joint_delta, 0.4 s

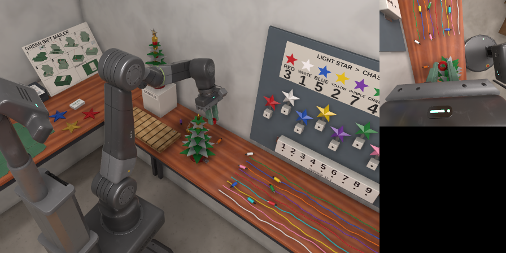R joints 3 23 86 -17 73 -77, 501 -148 259, -5 -27 -96, -98 19 -1, 22. Torso joints 427. Base. Camera -365 -581 1112, 62 39 -68, 53 -85 0

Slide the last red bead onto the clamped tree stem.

R419452501510538455478 B500500500
